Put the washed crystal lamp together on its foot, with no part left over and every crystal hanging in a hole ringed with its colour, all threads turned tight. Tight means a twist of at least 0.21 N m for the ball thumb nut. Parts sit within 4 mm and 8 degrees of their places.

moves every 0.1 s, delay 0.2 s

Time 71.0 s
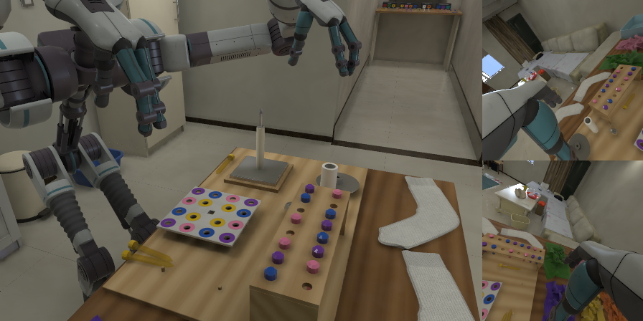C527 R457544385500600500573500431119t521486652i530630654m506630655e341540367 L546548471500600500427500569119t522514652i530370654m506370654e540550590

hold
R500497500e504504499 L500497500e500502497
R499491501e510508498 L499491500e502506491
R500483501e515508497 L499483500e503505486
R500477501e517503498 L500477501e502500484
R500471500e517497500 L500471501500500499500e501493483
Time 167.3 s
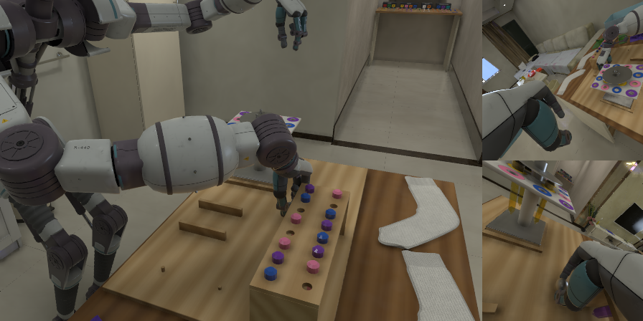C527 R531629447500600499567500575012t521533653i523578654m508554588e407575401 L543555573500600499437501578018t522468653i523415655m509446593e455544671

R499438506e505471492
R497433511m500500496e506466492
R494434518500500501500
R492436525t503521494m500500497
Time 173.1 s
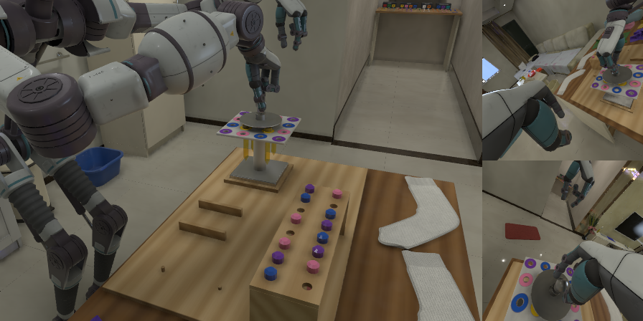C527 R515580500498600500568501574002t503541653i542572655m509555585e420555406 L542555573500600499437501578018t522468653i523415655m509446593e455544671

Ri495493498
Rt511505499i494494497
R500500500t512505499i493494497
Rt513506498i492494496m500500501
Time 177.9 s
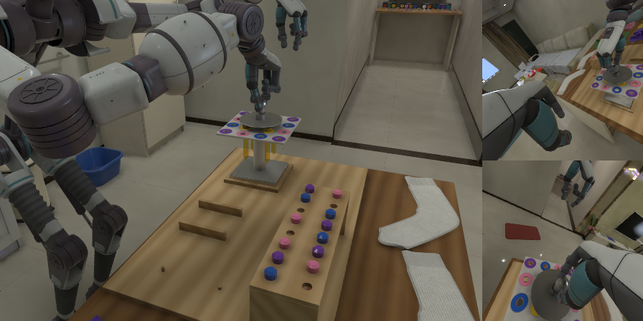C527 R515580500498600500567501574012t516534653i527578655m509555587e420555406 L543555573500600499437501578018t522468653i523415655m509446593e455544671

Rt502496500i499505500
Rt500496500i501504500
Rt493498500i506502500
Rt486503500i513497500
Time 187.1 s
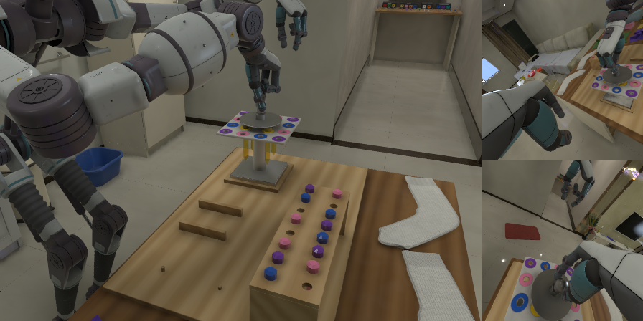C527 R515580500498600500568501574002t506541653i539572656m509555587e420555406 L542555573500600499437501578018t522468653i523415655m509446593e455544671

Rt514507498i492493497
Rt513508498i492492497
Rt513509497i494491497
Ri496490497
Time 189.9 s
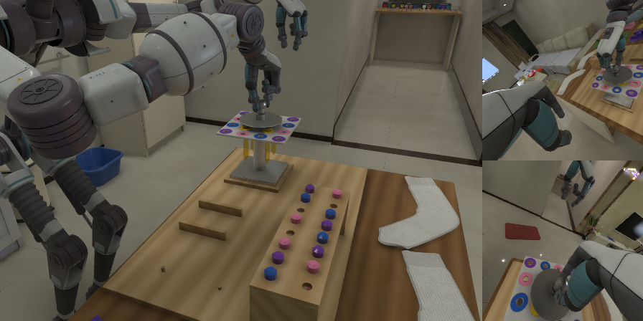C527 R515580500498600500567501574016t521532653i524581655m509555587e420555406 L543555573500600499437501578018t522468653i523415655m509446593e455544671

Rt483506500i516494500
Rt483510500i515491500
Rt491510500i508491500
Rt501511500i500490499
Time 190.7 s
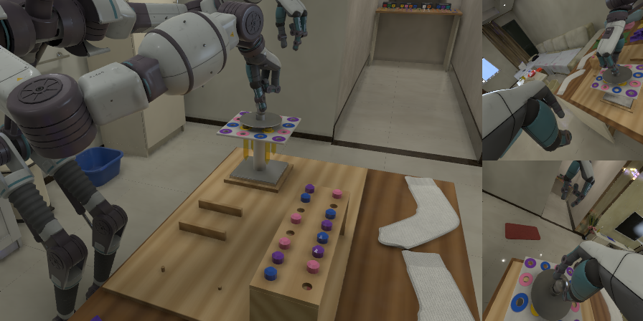C527 R515580500498600500568501574000t504542653i541571655m509555587e420555406 L542555573500600499437501578018t522468653i523415655m509446593e455544671

Rt512505499i494494497
Rt513505498i493494496
Rt514506498i492494496
Rt514507498i492493497
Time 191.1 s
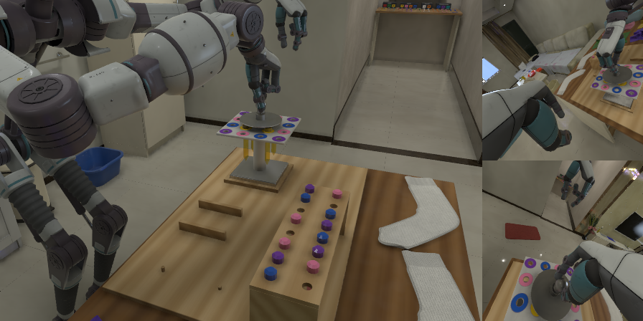C527 R515580500498600500567501574006t508539653i536574655m509555587e420555406 L543555573500600499437501578018t522468653i523415655m509446593e455544671

Rt513509497i493492497
Rt511510497i494491497
Rt509511497
Rt503498500i497502500
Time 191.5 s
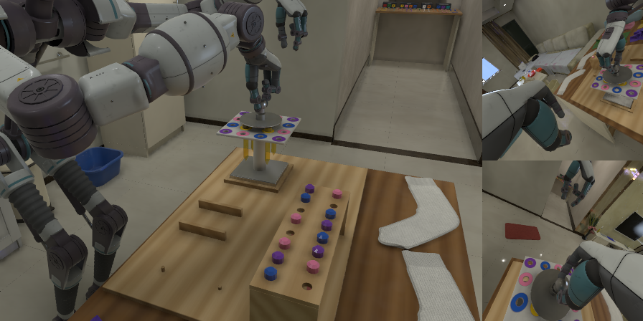C527 R515581500498600500567501574012t518534653i526578655m509555587e420555406 L543555573500600499437501578018t522468653i523415655m509446593e455544671

Rt502496500i499505500
Rt499496500i502504500
Rt492499500i508501500
R500501500t485504500i514496500
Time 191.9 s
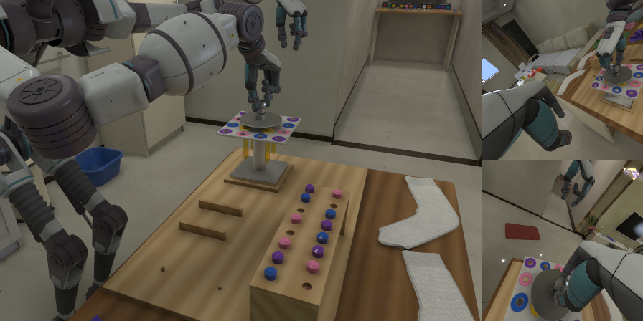C527 R515580500499600500568501574018t521531653i524582655m509555587e420555406 L542555573500600499437501578018t522468653i523415655m509446593e455544671

Rt483509500i516492500
Rt488510500i511491500
Rt497510499i503491499
Rt505511499i496489498
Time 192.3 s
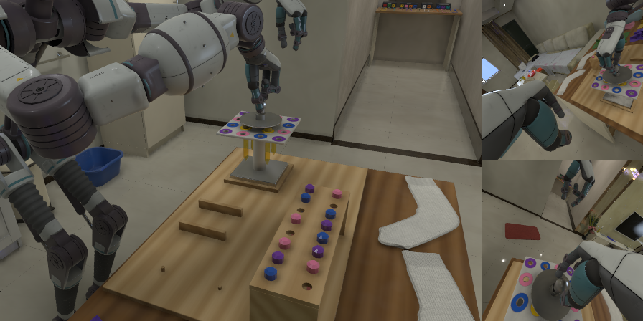C527 R515580500498600500568501574008t503537653i541576655m509555587e420555406 L543555573500600499437501578018t522468653i523415655m509446593e455544671

Rt510511499i494489497
Rt510506500i495492498
Rt510505500i495493498
Rt511505499i494493497
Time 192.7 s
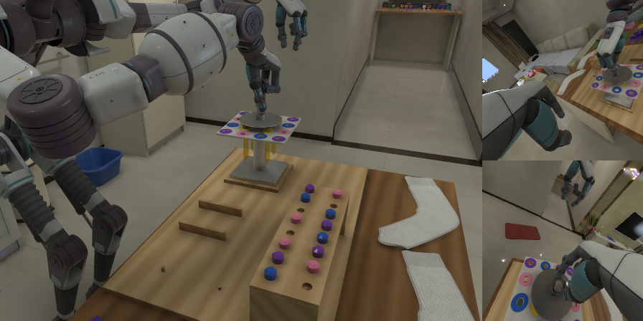C527 R515580500498600500568501574000t504543653i540571655m509555587e420555406 L542555573500600499437501578018t522468653i523415655m509446593e455544671

Rt512505499i493493497
Rt513505498i492494496
Rt514506498i492493497
Rt514508498i492492497
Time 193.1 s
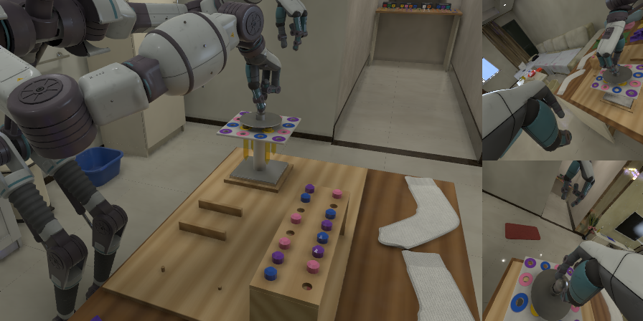C527 R515581500498600500567501574007t509538653i535575655m509555587e420555406 L543555573500600499437501578018t522468653i523415655m509446593e455544671

Rt513509497i494491497
Ri495490497
Rt505499500i497501500
Rt503496500i499504500
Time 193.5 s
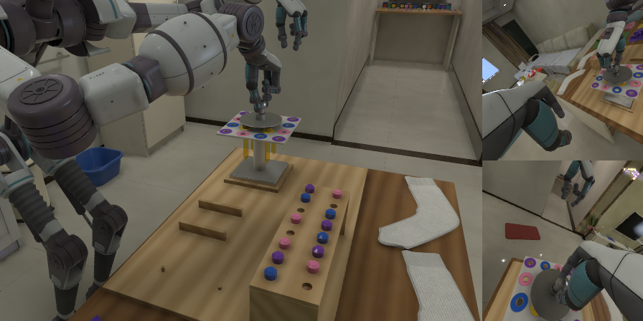C527 R515581500498600500567501574012t519534653i525578655m509555587e420555406 L543555573500600499437501578018t522468653i523415655m509446593e455544671

Rt501496500i500505500
Rt495498500i505502500
Rt488502500i512498500
Rt483507500i517493500
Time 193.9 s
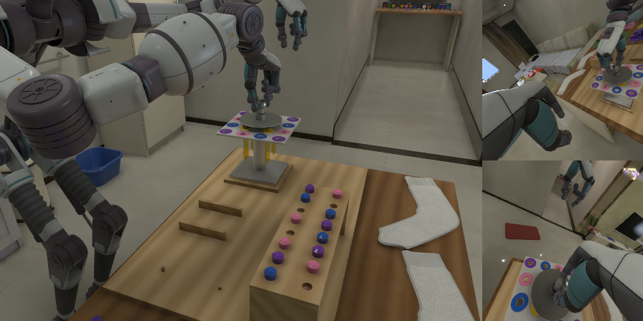C527 R515580500499600500568501574018t520530653i525583655m509555587e420555406 L542555573500600499437501578018t522468653i523415655m509446593e455544671

Rt485510500i515491500
Rt493510500i506491499
Rt503511499i498490498
Rt508511499i493489497
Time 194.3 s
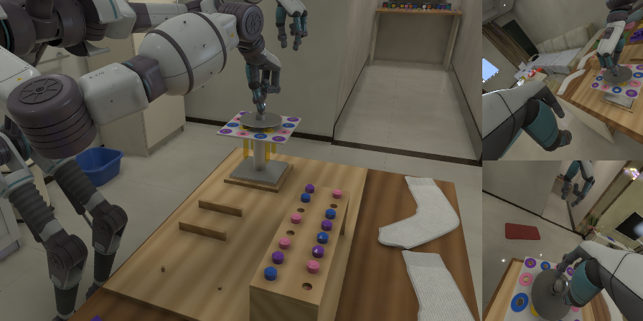C527 R515580500498600500568501574006t502539653i543574655m509555587e420555406 L542555573500600499437501578018t522468653i523415655m509446593e455544671

Rt510507500
hold
Rt510505500i494493498
Rt511505499i493494497
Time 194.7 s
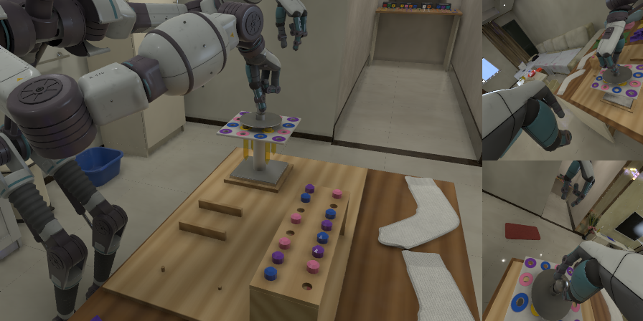C527 R515580500498600500568501574001t504542653i539571655m509555587e420555406 L542555573500600499437501578018t522468653i523415655m509446593e455544671

Rt513505498i492494497
Rt514506498i492493497
Rt514507498i492493497
Rt513509498i493492497
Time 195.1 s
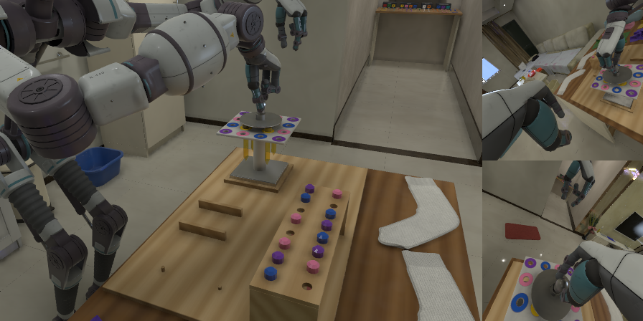C527 R515581500498600500567501574008t510537653i532576656m509555587e420555406 L543555573500600499437501578018t522468653i523415655m509446593e455544671

Rt512510497i495491497
Rt506500499i497500499
Rt504497499i499503499
Rt502496500i500504500
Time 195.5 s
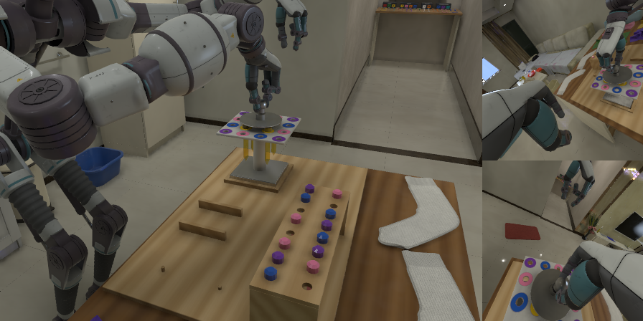C527 R515581500499600500568501574013t520534653i524579655m509555587e420555406 L543555573500600499437501578018t522468653i523415655m509446593e455544671

Rt498497500i503503500
Rt490500500i509500500
Rt484505500i515495500
Rt483509500i516491500
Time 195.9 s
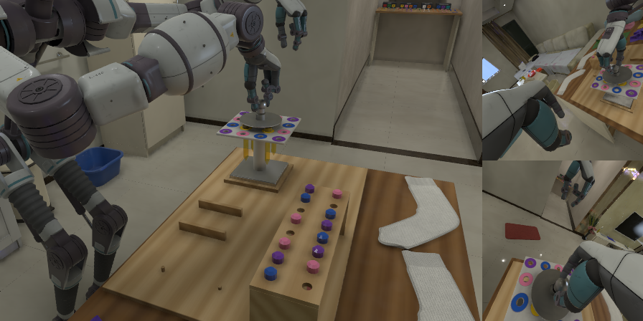C527 R515580500499600500568501574018t518530653i527583655m509555587e420555406 L542555573500600499437501578018t522468653i523415655m509446593e455544671

Rt490510500i510491500
Rt499511500i501490499
Rt507511499i495489498
Rt509511499i493489497
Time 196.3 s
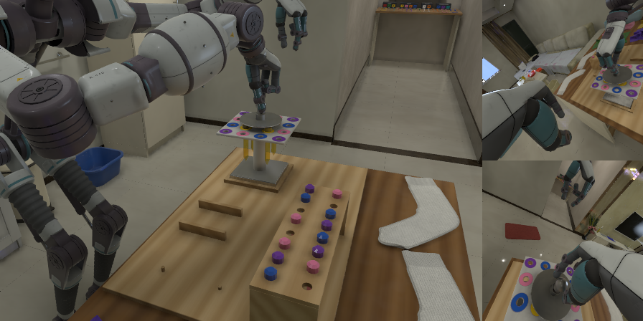C527 R515580500498600500568501574003t503540653i542573655m509555587e420555406 L542555573500600499437501578018t522468653i523415655m509446593e455544671

Rt509506500i494492498
Rt510505499i494493497
Rt511505499i494494497
Rt512505499i493494497
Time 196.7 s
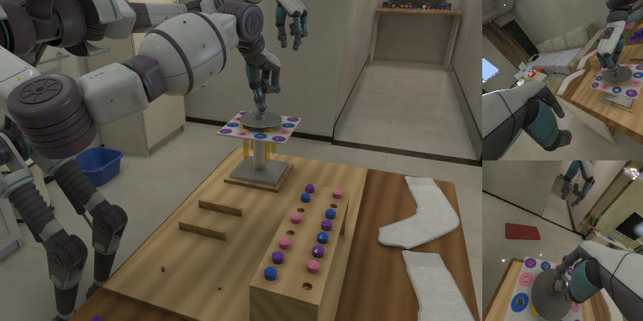C527 R515580500498600500568501574002t505541653i539572656m509555587e420555406 L542555573500600499437501578018t522468653i523415655m509446593e455544671

Rt513506499i492494497
Rt514507498i492493497
Rt514508497i493492496
Rt512510497i494490497
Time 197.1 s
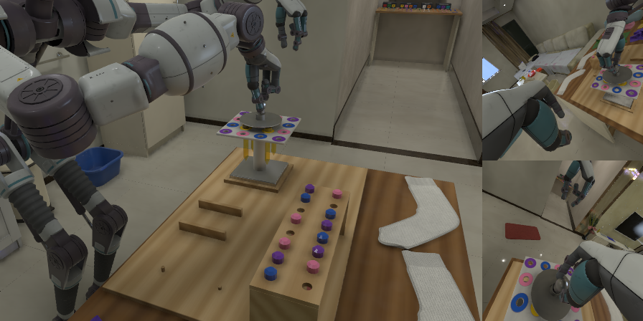C527 R515581500498600500567501574010t512536653i531577656m509555587e420555406 L543555573500600499437501578018t522468653i523415655m509446593e455544671

Rt510511497i496490497
Rt504499500i497502500
Rt502496500i500504500
Rt499496500
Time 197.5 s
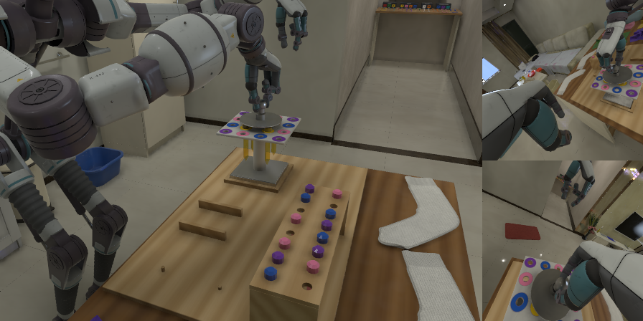C527 R515581500498600500567501574013t521534653i523579655m509555587e420555406 L543555573500600499437501578018t522468653i523415655m509446593e455544671

Rt494498500i507501500
Rt486503500i513497500
Rt483508500i517493500
Rt486510499i512491499
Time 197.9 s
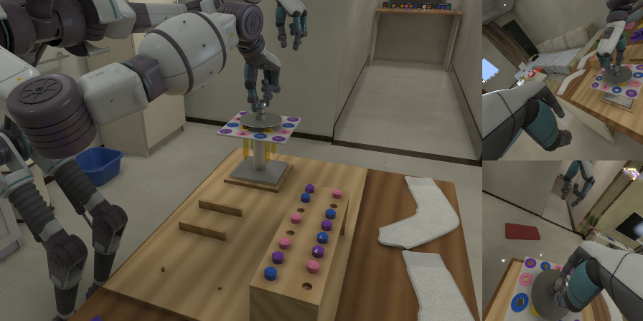C527 R515580500498600500568501574017t515531653i530582655m509555587e420555406 L542555573500600499437501578018t522468653i523415655m509446593e455544671

Rt495510499i505491499
Rt504511499i497490498
Rt509511500i494489498
Rt510507500i494492498
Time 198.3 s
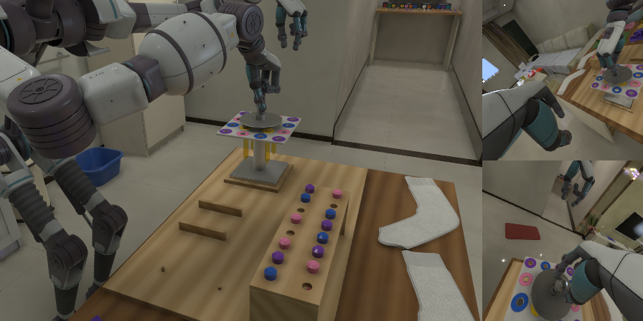C527 R515580500498600500568501574001t503542653i541572655m509555587e420555406 L542555573500600499437501578018t522468653i523415655m509446593e455544671

Rt510506500
R500501500t511505499i494493497
Rt511505499i493493497
Rt513505498i492494496
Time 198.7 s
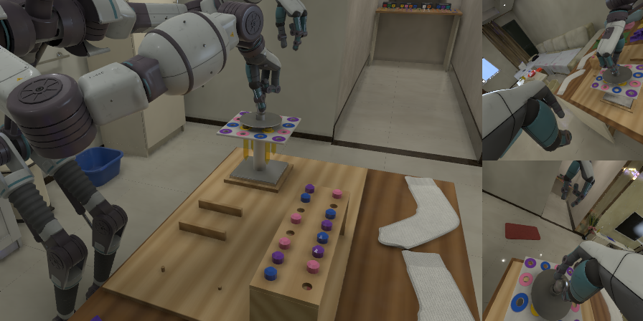C527 R515580500498600500567501574003t506541653i539573656m509555587e420555406 L542555573500600499437501578018t522468653i523415655m509446593e455544671

Rt514506498i492493497
Rt514508498i492492497
Rt513509497i493491497
Rt511510497
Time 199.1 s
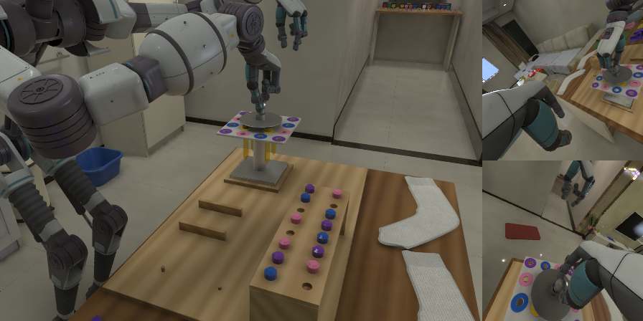C527 R515581500498600500567501574011t514535653i530577655m509555587e420555406 L543555573500600499437501578018t522468653i523415655m509446593e455544671

Rt506500500i497501500
Rt503497500i499503500
Rt502496500i500504500
Rt497497499i504503499
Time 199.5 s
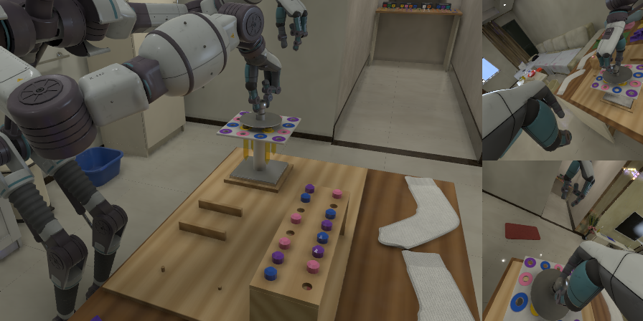C527 R515581500498600500567501574015t520532653i524580656m509555587e420555406 L543555573500600499437501578018t522468653i523415655m509446593e455544671

Rt489501500i511499500
Rt483506500i516494500
Rt483510500i515491500
Rt491510500i508491500
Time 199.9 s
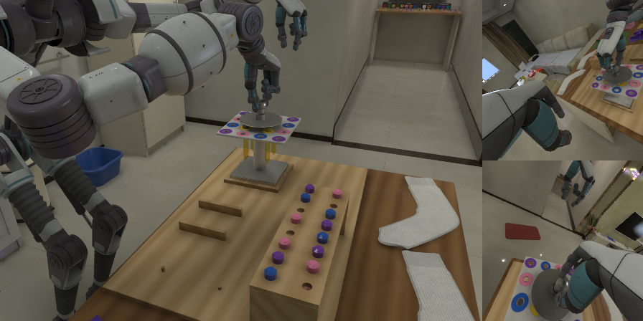C527 R515581500498600500568501574016t511532653i534581655m509555587e420555406 L542555573500600499437501578018t522468653i523415655m509446593e455544671

Rt501511500i500490499
Rt508511499i494489497
Rt509510499i493489497
Rt509506500i494493498
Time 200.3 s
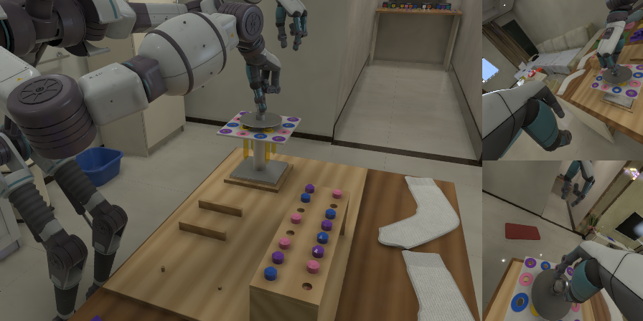C527 R515581500498600500568501574001t503542653i541571655m509555587e420555406 L542555573500600499437501578018t522468653i523415655m509446593e455544671

Rt510505500
Rt512504499i494494497
Rt513505498i493494496
Rt514506498i492494496
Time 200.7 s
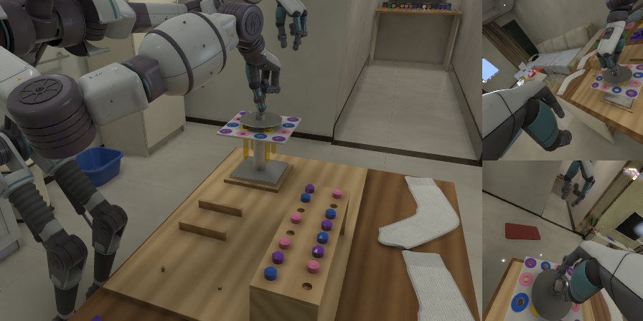C527 R515581500498600500567501574003t506540653i538573656m509555587e420555406 L542555573500600499437501578018t522468653i523415655m509446593e455544671

Rt514507498i492493497
Rt513508498i492492497
Rt512510497i494491497
Rt510511497
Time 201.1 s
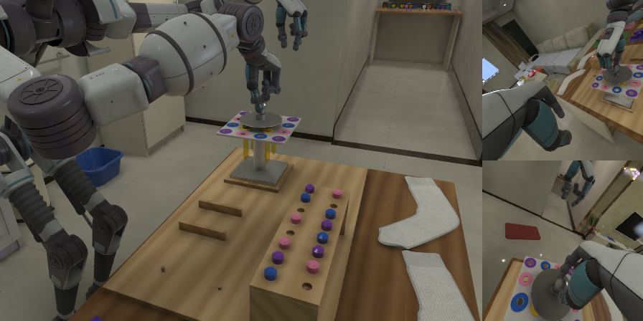C527 R515581500498600500567501574010t514535653i530577655m509555587e420555406 L543555573500600499437501578018t522468653i523415655m509446593e455544671

Rt504498500i498502500
Rt502496500i499505500
Rt499496500i501504500
Rt493499500i508501500
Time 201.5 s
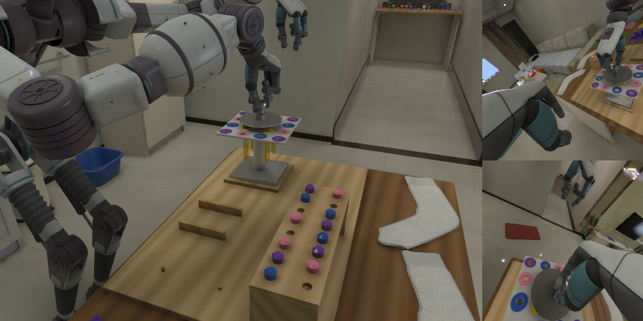C527 R515581500498600500567501574016t520532653i523581655m509555587e420555406 L543555573500600499437501578018t522468653i523415655m509446593e455544671

Rt485504500i514496500
Rt483509500i517492500
Rt488510500i512491500
Rt497510499i503490499
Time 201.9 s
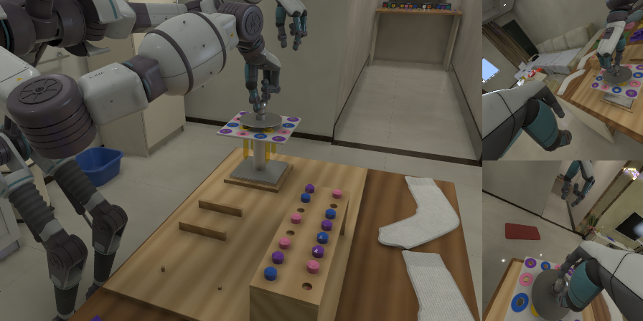C527 R515581500498600500568501574015t510532653i534581655m509555587e420555406 L542555573500600499437501578018t522468653i523415655m509446593e455544671

Rt505511499i495489498
Rt509511499i493489497
Rt510506500i495492498
Ri495493498
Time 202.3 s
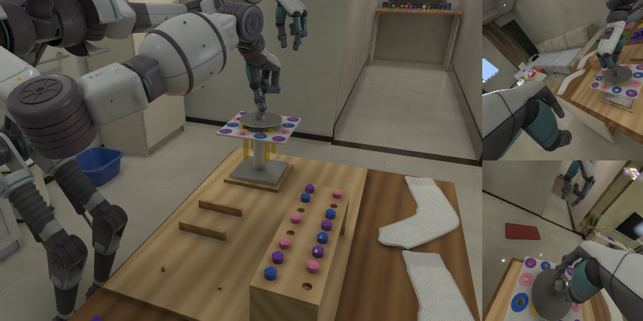C527 R515581500498600500568501574000t504542653i540571655m509555587e420555406 L542555573500600499437501578018t522468653i523415655m509446593e455544671

Rt511505499i494493497
Rt512505499i493494497
Rt513505498i492494496
Rt514506498i492493497
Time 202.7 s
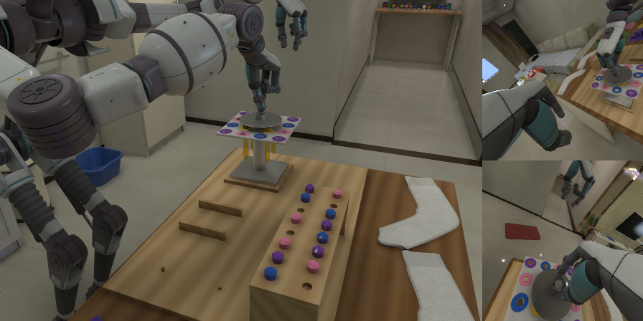C527 R515581500498600500567501574005t507539653i537574656m509555587e420555406 L542555573500600499437501578018t522468653i523415655m509446593e455544671

Rt514508498i492492497
Rt513509498i494491497
Ri496490497
Rt505499499i497501499
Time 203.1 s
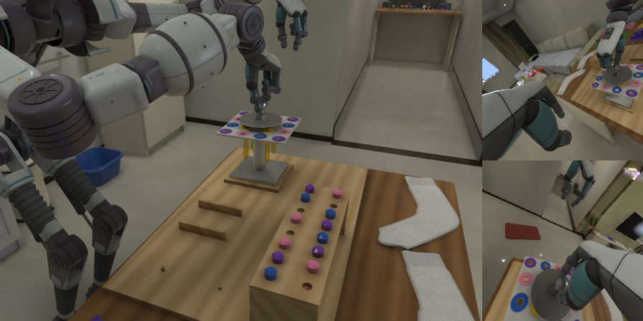C527 R515581500498600500567501574011t516535653i528578656m509555587e420555406 L543555573500600499437501578018t522468653i523415655m509446593e455544671

Rt502496499i498504499
Ri500504500
Rt495498500i505502500
Rt488502500i512498500
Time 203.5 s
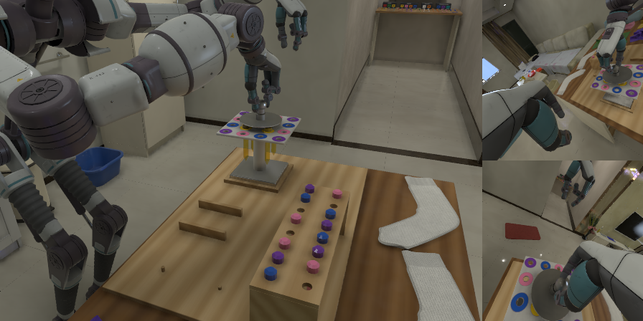C527 R515581500498600500567501574017t521531653i524582655m509555587e420555406 L542555573500600499437501578018t522468653i523415655m509446593e455544671

Rt483507500i516493500
Rt485510500i514491500
Rt493510500i506491500
Rt502511500i498490499
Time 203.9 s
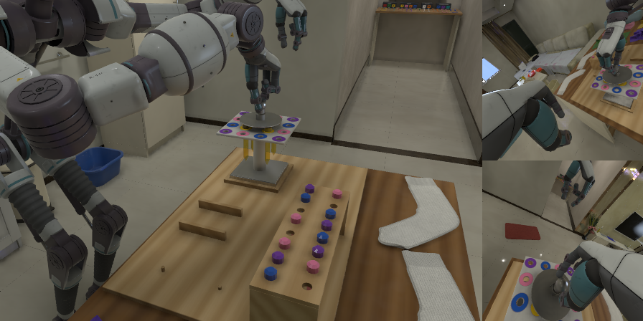C527 R515581500498600500568501574010t504536653i540577655m509555587e420555406 L542555573500600499437501578018t522468653i523415655m509446593e455544671

Rt509511499i494489497
Rt510507500i494491498
Rt510506500
R500500500t510505499i494493497
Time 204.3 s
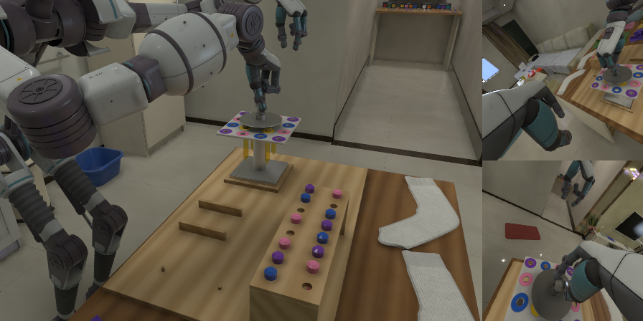C527 R515581500498600500568501574000t504542653i540571655m509555587e420555406 L542555573500600499437501578018t522468653i523415655m509446593e455544671

Rt511505499i493493497
Rt512505498i492494496
Rt513506498i492493496
Rt514507498i493493497
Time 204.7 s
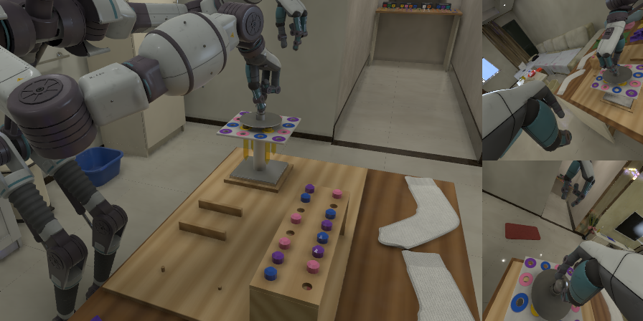C527 R515581500498600500567501574006t508538653i535575656m509555587e420555406 L543555573500600499437501578018t522468653i523415655m509446593e455544671

Rt513509498i493491497
Rt512510497
Rt506500500i496500500
Rt504498500i499503500
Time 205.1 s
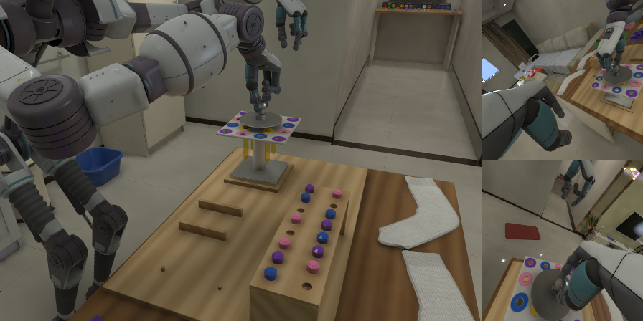C527 R515581500498600500567501574012t518534653i525578655m509555587e420555406 L543555573500600499437501578018t522468653i523415655m509446593e455544671

Rt502496500i499505500
Rt499497499i503503499
R500500500t490500499i509500499
Rt484505500i515495500
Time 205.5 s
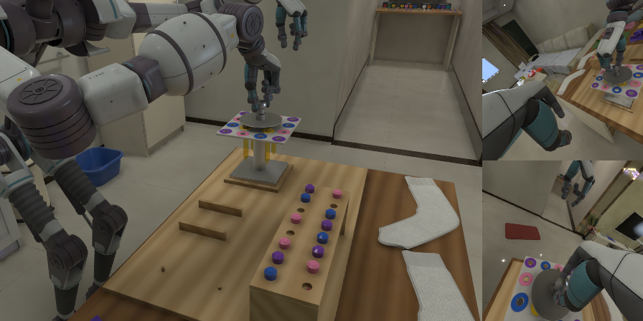C527 R515581500498600500568501574018t521530653i524583655m509555587e420555406 L542555573500600499437501578018t522468653i523415655m509446593e455544671

Rt483509500i516491500
Rt490510500i510491500
Rt499511500i501490499
Rt507511500i495489498
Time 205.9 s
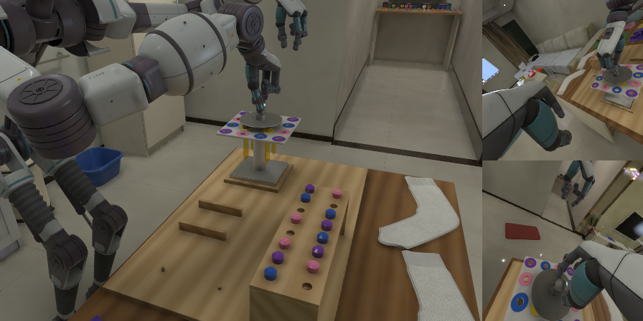C527 R515581500498600500568501574007t503537653i542575655m509555587e420555406 L542555573500600499437501578018t522468653i523415655m509446593e455544671

Rt509511499i493489497
Rt509506500i494492498
Rt510505499i495493497
Rt511505499i494493497
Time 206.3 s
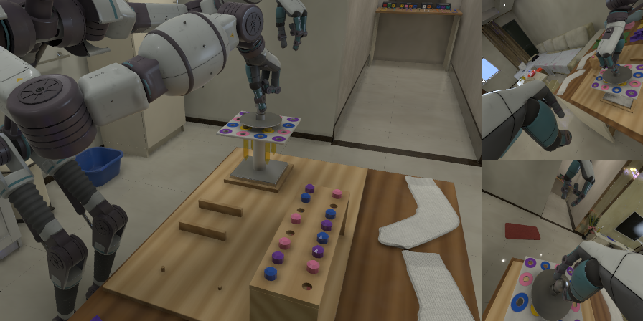C527 R515581500498600500568501574000t504542653i539571655m509555587e420555406 L542555573500600499437501578018t522468653i523415655m509446593e455544671

Rt512505499i493494497
Rt513505498i492494497
Rt514507498i492493497
Rt514508498i493492497
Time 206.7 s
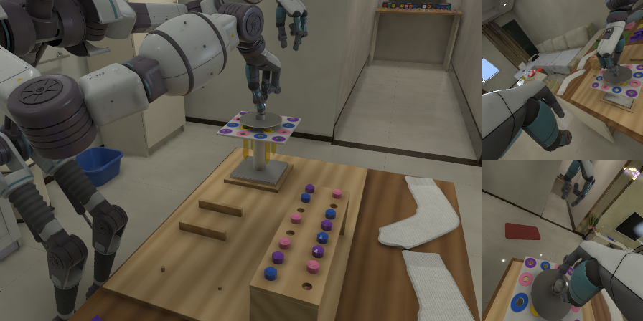C527 R515581500498600500567501574008t510537653i534576656m509555587e420555406 L543555573500600499437501578018t522468653i523415655m509446593e455544671

Rt513510498i494491497
Rt510511497i496490497
Rt504498499i497502499
Rt502496499i499504499
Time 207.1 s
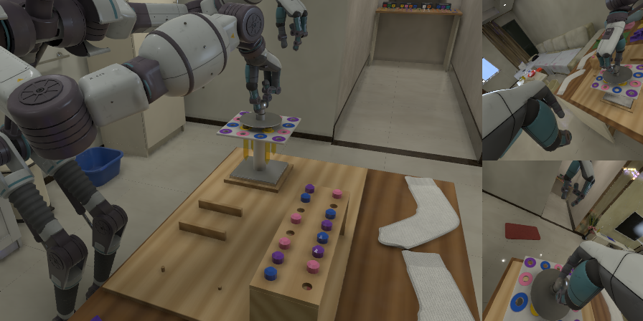C527 R515581500498600500568501574012t519534653i525579655m509555587e420556406 L543555573500600499437501578018t522468653i523415655m509446593e455544671

Rt500496500i501504500
Rt494498500i507502500
Rt486503500i513497500
Rt483508500i516492500
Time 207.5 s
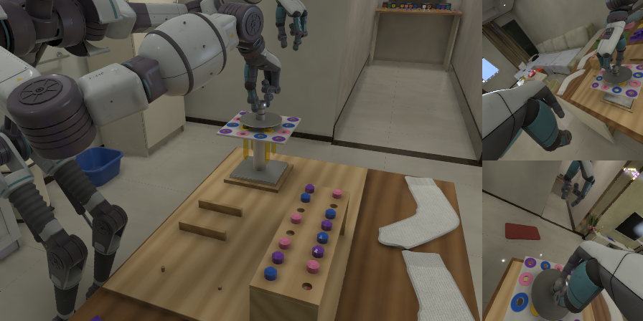C527 R515581500499600500568501574018t519530653i526583655m509555587e420555406 L542555573500600499437501578018t522468653i523415655m509446593e455544671

Rt487510500i513490500
Rt496510500i505491500
Rt504511499i497490498
Rt508511499i493489497
